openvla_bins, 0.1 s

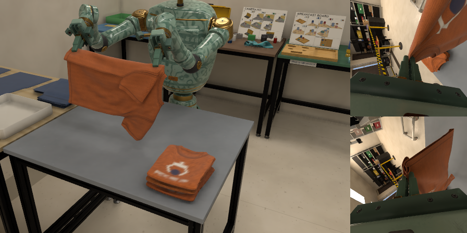R -391 -260 1226, -11 85 -51, 21 52 82, 4. L -66 -181 1095, -12 85 -51, 20 52 83, 4. Base. Camera 686, 3 -89 -45

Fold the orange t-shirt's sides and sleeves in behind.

127 134 129 129 129 127 8 127 134 129 130 129 127 0 128 128 128
